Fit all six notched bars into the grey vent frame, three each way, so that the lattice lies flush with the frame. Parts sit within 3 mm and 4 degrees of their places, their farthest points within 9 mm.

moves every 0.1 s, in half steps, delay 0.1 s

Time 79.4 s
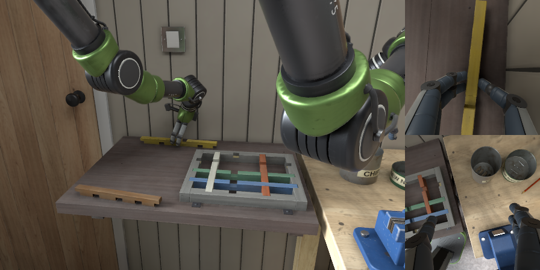C522 R592563419509595531595501470126t500425646i512574647m488574647e542533340 L474612515465594501516505599014t500516643i512484646m488484645e448531426

L498498498t500487495i500512496m500512496
hold
Lt500487495i500513495
Lt500486494m500513495
Lt500485494i500514495
Lm500514495
Lt500484494
Lt500484493i500515494
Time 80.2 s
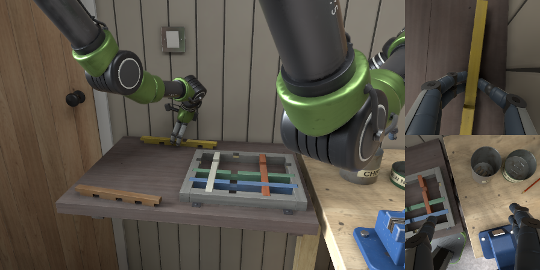C522 R592563419509595531595501470126t500425646i512574647m488574647e542533340 L474612515465594501516505599014t500516643i512485646m488484645e448531426

L498496498t500483493m500515494
L498488498t500483492i500516494
L498476498t500482492
L498458498m500516494
L500440496t500481492i500517493
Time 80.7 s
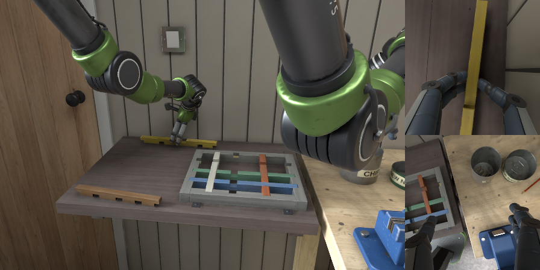C522 R592563419509595530595501470126t500425646i512574647m488574647e542533340 L474610515465594501516505599014t500515643i512485646m488484645e447532425

L502418496504502500500t500480491m500517493
L506402494510506500500
L510398488520512498500
L516400482532518498500
L518414476538522499500
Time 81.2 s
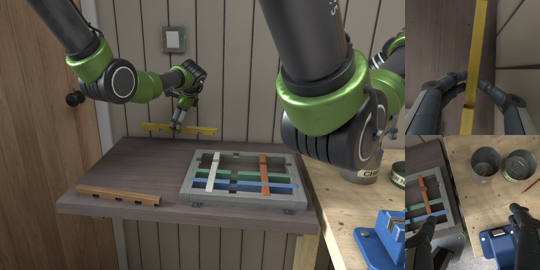C522 R592563419509595530595501470126t500425646i512574647m488574647e542533340 L475594514466594508520498598013t500515643i512485646m488485646e444537417

L522428472542526501500
L524444470544528501500
L524456468544530501500
L524464468542532501500
L526470468540532503500
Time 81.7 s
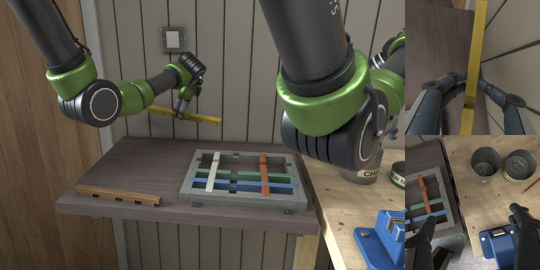C522 R592563419509595530595501470126t500425646i512574647m488574647e542533340 L480582510471587540537472589013t500515643i512485646m488485646e437545401

L526476468540534503500
L528480466538536505500
L528484466536538504500
L528486466536538504500
L528488466534540506500
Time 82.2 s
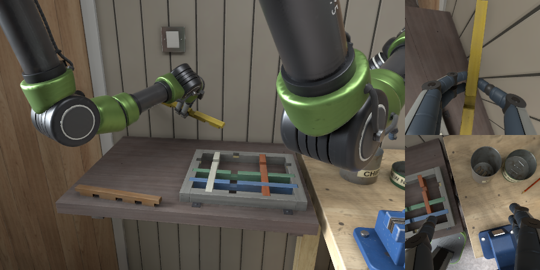C522 R592563419509595530595501470126t500425646i512574647m488574647e542533340 L486577505482573566556453568013t500515643i512485646m488484646e429548389

L528490466534540506500
L528492466532542506500
L528494466530544506500
L528496466528544508500t500481491i500518492m500518492
L528498466526544508500
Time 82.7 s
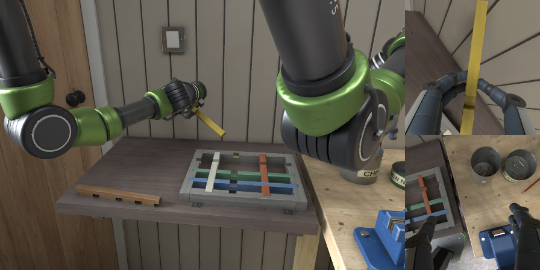C522 R592563419509595531595501470126t500425646i512574647m488574647e542533340 L492575499500556583573444538013t500515643i512485646m488484646e422550380

L530498466524546510500
L530498466522546510500
L530500466520546510500
L530500466520548512500
L530500466518548512500
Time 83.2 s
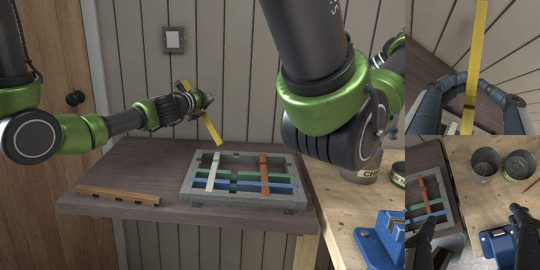C522 R592563419509595531595501470126t500425646i512574647m488574647e542532340 L499575493522543588584446505013t500515643i512485646m488485645e418550376

L530500466516548514500
L530498466516548514500
L530498468514548516500
L530498468514548518500
L530498470512548520500
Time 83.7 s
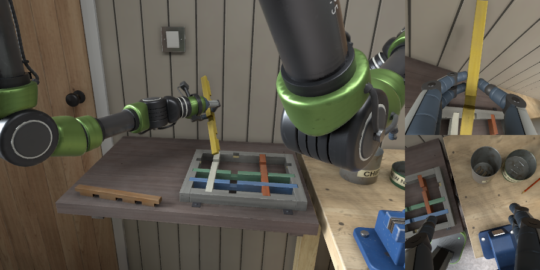C522 R592563419509595531595501470126t500425646i512574647m488574647e542532340 L506574487546537581585455472013t500515643i512485646m488485645e418550375

L528500470510548520500
L528500472510546522500
L528500472508546522500
L528500474508546524500
L528500474506546526500
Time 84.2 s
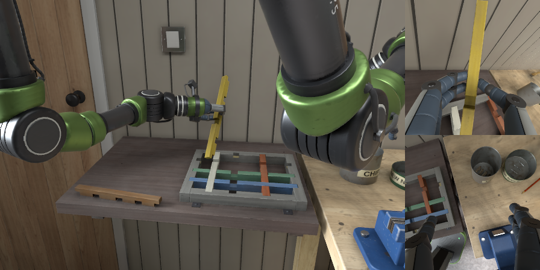C522 R592563419509595531595501470126t500425646i512574647m488574647e542532340 L512575481564539566577470444013t500515643i512485646m488485645e421550380

L526500474506544526500
L526502474506544528500
L526504474506544530500
L526504476506544530500
L526506476504542532500
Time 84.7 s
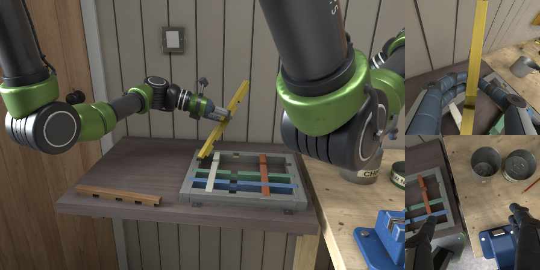C522 R592563419509595531595501470126t500425646i512574647m488574647e542533340 L518576476573550548561486422013t500515643i512485646m488485645e425549388

L526506478504542532500
L526508478504540534500
L524510478502540534500
L524512478502540534500
L524514478500538536500
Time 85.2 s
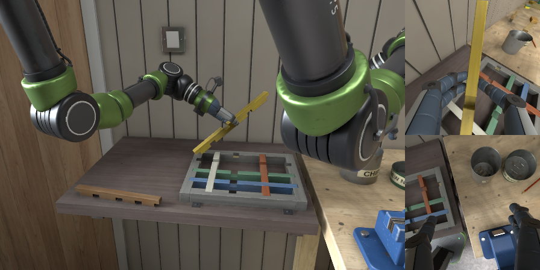C522 R592563419509595530595501470126t500425646i512574647m488574647e542533340 L524578471571565529539499408013t500515643i512485646m488485645e433546399

L524518478500538536500
L526522478497536538500
L524526480497536538500
L524532480495534540500
L524540480493534540500
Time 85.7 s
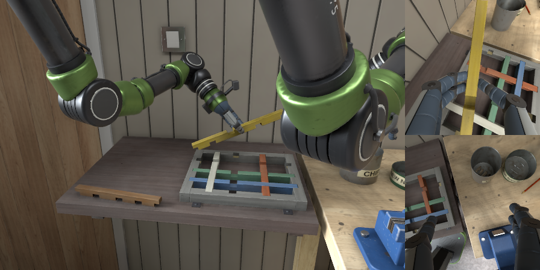C522 R592563419509595530595501470126t500425646i512574647m488574647e542533340 L528583467558581512515505401013t500515643i512485646m488485645e443541409

L522552482489532540500
L520560482487528538500
L512566486490522530500
L506568486492516522500
L500558490496510514500
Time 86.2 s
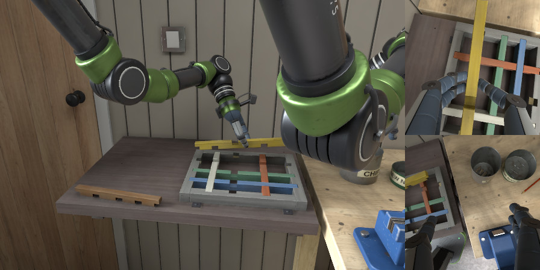C522 R592564419509595530595501470126t500425646i512574647m488574647e542533340 L532595464538593497495499400013t500515643i512485646m488485645e456531419

L498544492500506506500
hold
L496512496t500482492
hold
hold
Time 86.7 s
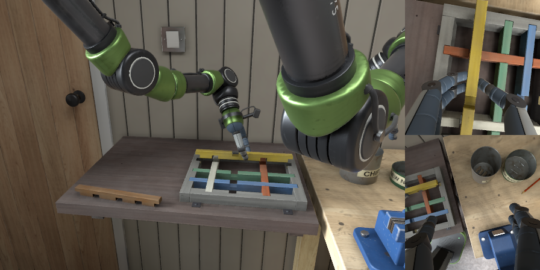C522 R592563419509595531595501470126t500425646i512574647m488574647e542533340 L532602463534594495491498400013t500515643i512485646m488485645e458529421

hold
hold
L498500498
L500504500500502500500
L502508500498502500500
L502510500
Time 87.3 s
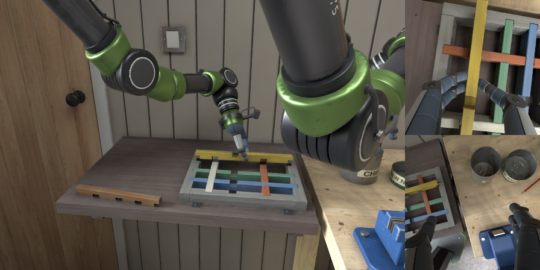C522 R592563419509595531595501470126t500425646i512574647m488574647e542533340 L532603463534594495491498400013t500515643i512485646m488485645e459529421

L500512500
L500512500
L498514498
L498512498
L496514496
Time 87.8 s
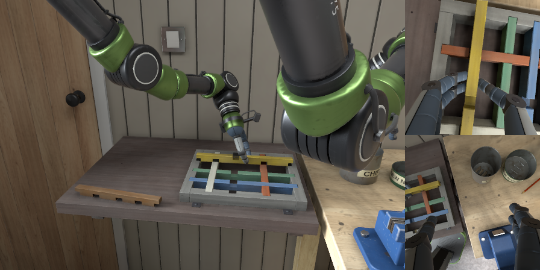C522 R592563419509595531595501470126t500425646i512574647m488574647e542533340 L533605464534594494490497401013t500515643i512485646m488485645e460527423

L498514498500500498500
hold
L498504502
L498500504502500498500
L498502504504500498500
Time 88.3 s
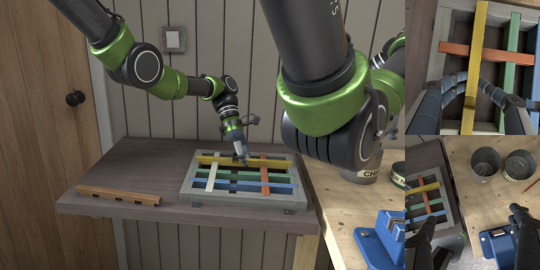C522 R592563419509595531595501470126t500425646i512574647m488574647e542533340 L533608464534594494490497401013t500515643i512485646m488485645e461526424

L500502502506500498500
L498502502510500498500
L498504500512500498500
L498506498514500498500
L498508496514500498500
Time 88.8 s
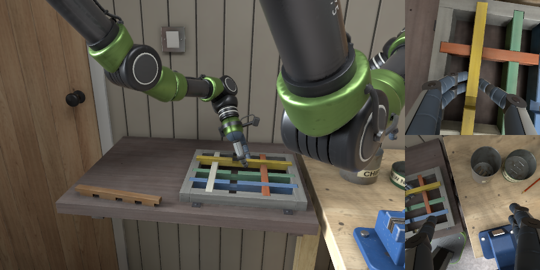C522 R592563418509595531595501470126t500425646i512574647m488574647e542533340 L533609464535594499490502401013t500516644i512486645m488485645e459529421

L498506494
L498504492508500500500
L498502492506500500500
L498500490
L498500490
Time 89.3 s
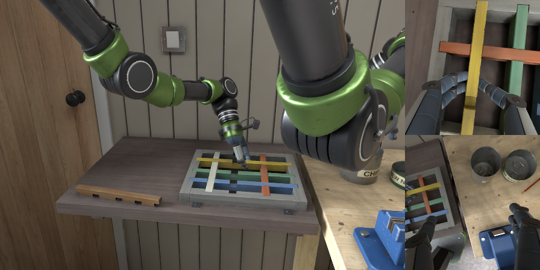C522 R592563419509595530595501470126t500425646i512574647m488574647e542533340 L533610464536593505490509401013t500516644i512485645m488485645e457531418

L498502494
L498506496498500502500
L498506498
L498504498
L498504498498500500500
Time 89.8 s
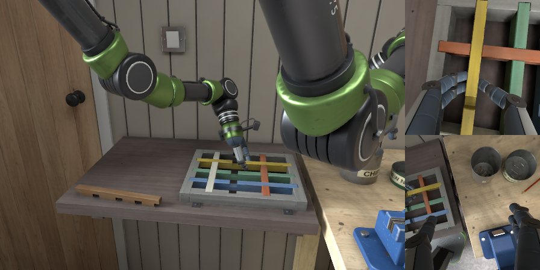C522 R592563419509595531595501470126t500425646i512574647m488574647e542533340 L533610464535594505490509401013t500516644i512485646m488485645e458531418

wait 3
Lt500482493m500517493
Lt500491497i500508497m500508497
L498502498t500501500i500500501m500500501
Lt500502500i500498500m500498500
L498498498t500500499i500500499m500500499
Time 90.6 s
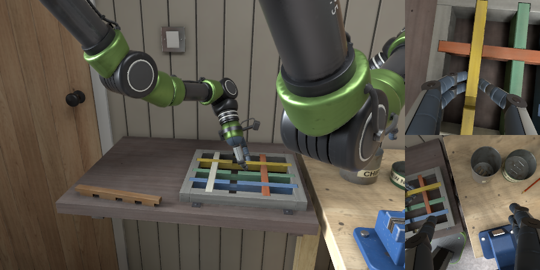C522 R592563418509595531595501470126t500425646i512574647m488574647e542533340 L533611464535593504490508401017t500518644i512484646m488484646e458530419

L498486498t500501500i500499500m500499500
L498468498i500499500m500499500
L496452496502498498500t500507501i500492501m500493501
L494442496504496494500t500509501
L486450492508490486500t500507501
